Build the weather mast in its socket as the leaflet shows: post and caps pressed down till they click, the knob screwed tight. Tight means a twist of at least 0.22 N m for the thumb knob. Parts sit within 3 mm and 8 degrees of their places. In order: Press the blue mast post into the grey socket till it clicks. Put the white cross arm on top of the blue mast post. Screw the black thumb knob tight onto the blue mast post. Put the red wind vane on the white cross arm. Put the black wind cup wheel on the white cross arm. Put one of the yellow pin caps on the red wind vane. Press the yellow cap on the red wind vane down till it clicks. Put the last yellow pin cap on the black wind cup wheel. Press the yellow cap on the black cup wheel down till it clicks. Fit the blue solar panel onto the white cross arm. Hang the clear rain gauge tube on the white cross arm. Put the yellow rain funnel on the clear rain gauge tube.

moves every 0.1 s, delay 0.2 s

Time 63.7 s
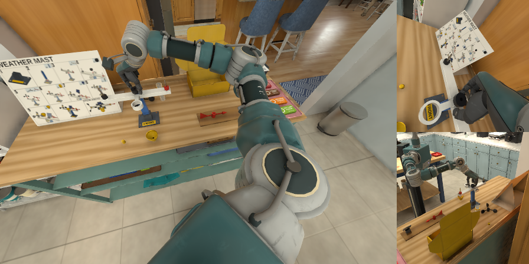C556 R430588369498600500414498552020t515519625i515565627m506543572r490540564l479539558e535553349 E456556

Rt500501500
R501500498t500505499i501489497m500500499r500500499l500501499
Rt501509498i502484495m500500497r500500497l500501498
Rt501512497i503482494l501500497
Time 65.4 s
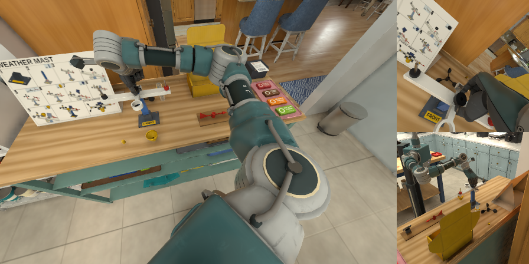C556 R430589369498600501491498600016t514523624i516564626m507544564r490542556l478541551e517553349 E456556

R500502497500509499500
hold
Rt504512498m500501499r499501500l500501499
hold
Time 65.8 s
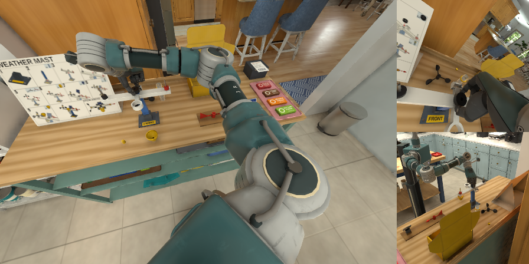C556 R430589369499600502512498599016t514523624i516564626m507544564r490542556l478541551e511553348 E456556

hold
hold
hold
R498502493t502508499i501489497
R497502490t500502499i500497499
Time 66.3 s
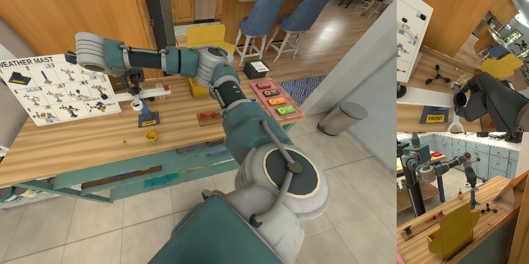C556 R430589369499600502512498599017t515523624i516564626m507545563r490543556l478542551e511553348 E456556

R497502489t500499500i500499500
R498502489t500496500i501498499
R503502488t500495500i501497499e505498501
R508503487t500496500i501495499e509494502
